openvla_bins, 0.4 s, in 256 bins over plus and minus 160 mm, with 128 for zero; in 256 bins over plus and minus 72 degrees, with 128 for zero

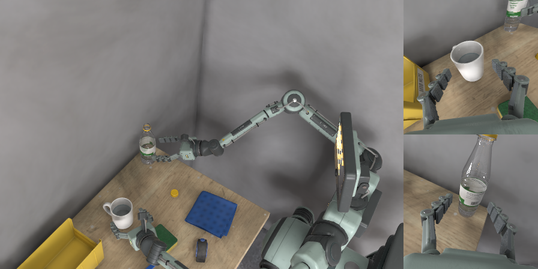R -174 58 1688, -93 3 35, 23 -72 66, 86. L -264 299 1485, -51 -27 82, 84 -37 40, 98. Camera 1402, 7 -66 -75

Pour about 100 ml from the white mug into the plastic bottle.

94 128 142 128 128 128 189 109 118 159 128 128 128 215
